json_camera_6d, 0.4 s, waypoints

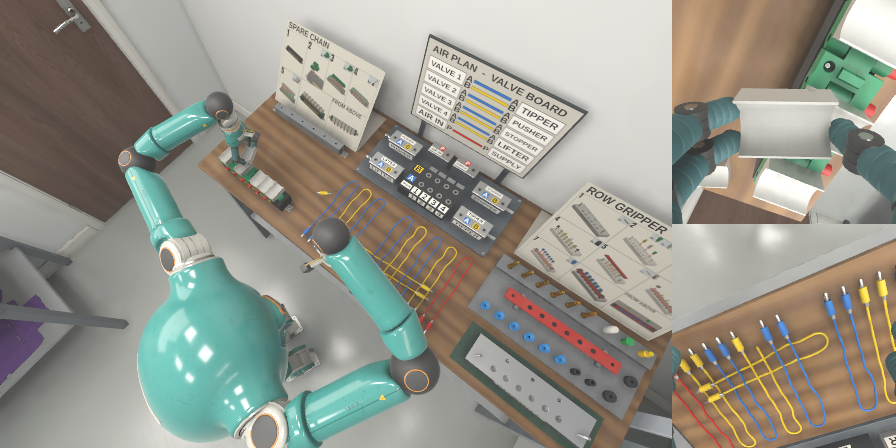R 4 107 835, 6 36 93, -51 -79 34, 126, tips 0 -75 146, 12 74 147, -12 74 147. L -304 -243 1106, 6 34 94, -30 90 -31, 53, tips 0 36 146, 12 -34 147, -12 -33 147. Base. Camera 1905, -6 -36 -93
{"right": {"position": [0.004, 0.107, 0.835], "rotation": [-0.858, 0.494, -0.138, -0.510, -0.792, 0.336], "gripper": 0.126, "thumb": [0.000, -0.075, 0.146], "index": [0.012, 0.074, 0.147], "middle": [-0.012, 0.074, 0.147]}, "left": {"position": [-0.304, -0.243, 1.106], "rotation": [0.953, 0.261, -0.156, -0.298, 0.902, -0.311], "gripper": 0.053, "thumb": [0.000, 0.036, 0.146], "index": [0.012, -0.034, 0.147], "middle": [-0.012, -0.033, 0.147]}, "base": [0.000, 0.000, 0.000]}

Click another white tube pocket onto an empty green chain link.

{"right": {"position": [0.004, 0.107, 0.836], "rotation": [-0.858, 0.494, -0.138, -0.510, -0.792, 0.336], "gripper": 0.126, "thumb": [0.000, -0.075, 0.146], "index": [0.012, 0.074, 0.147], "middle": [-0.012, 0.074, 0.147]}, "left": {"position": [-0.301, -0.210, 1.091], "rotation": [0.823, 0.510, -0.249, -0.564, 0.786, -0.253], "gripper": 0.038, "thumb": [0.000, 0.033, 0.145], "index": [0.012, -0.032, 0.146], "middle": [-0.012, -0.031, 0.147]}, "base": [0.000, 0.000, 0.000]}
